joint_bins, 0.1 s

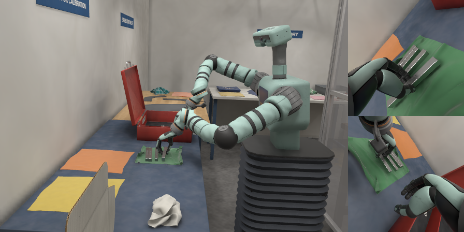R joints 111 48 -107 113 -134 60 -109, 487 -56 99, -8 -2 -100, 96 27 -8, 24, tips 13 21 104, 18 58 105, 3 58 105. L joints 60 39 -55 97 60 -95 94, 564 108 21, 0 0 -100, -100 -2 0, 9, tips 13 -29 104, 17 -50 105, 4 -51 105. Torso joints 251. Base. Camera 457 1514 528, 5 -97 -23, -100 -6 4

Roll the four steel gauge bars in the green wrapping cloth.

128 128 128 128 128 128 128 77 128 128 128 128 128 128 128 128 128 129 126 128 126 129 126 131 0 128 128 128 128 128 128 128 128 128 128 128 128 128
